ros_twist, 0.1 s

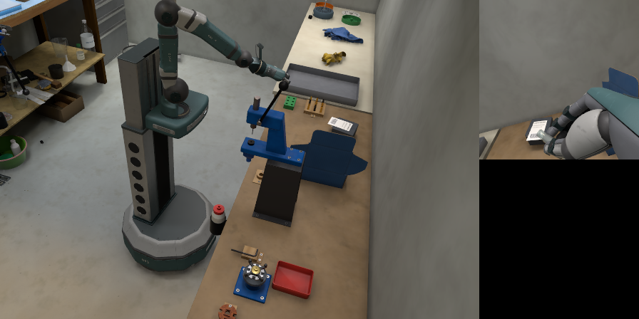R 475 271 335, 26 77 -58, 95 -32 0, 5, tips 14 36 125, 22 55 126, 4 58 126. Base. Camera 815 -1257 1169, -24 71 -66, 92 39 9

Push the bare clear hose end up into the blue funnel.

twist: {linear: {x: 0.000, y: 0.000, z: 0.000}, angular: {x: 0.00, y: 0.00, z: 0.00}}
gripper: {position: 0.000}
thumb: {thumb_x: 0.000, thumb_y: 0.000, thumb_z: 0.000}
index: {index_x: 0.000, index_y: 0.000, index_z: 0.000}
middle: {middle_x: 0.000, middle_y: 0.000, middle_z: 0.000}
cmd_vel: {linear: {x: -0.035, y: -0.001}, angular: {z: 0.54}}
